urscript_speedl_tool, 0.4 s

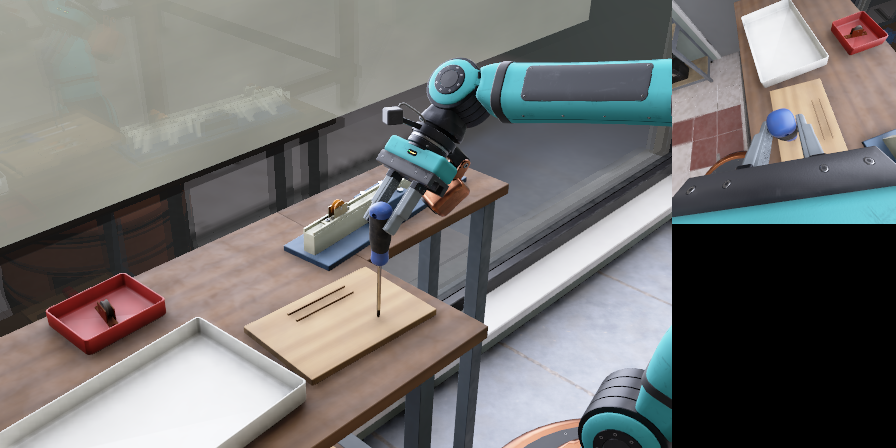R 60 628 1090, -54 71 -44, -63 0 77, 33. Camera 817, -1 50 86, 100 1 0

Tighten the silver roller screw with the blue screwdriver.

speedl(in_tool([-0.005, 0.002, 0.005, 0.00, -0.67, -0.01]), a=5)
rq_move(191)
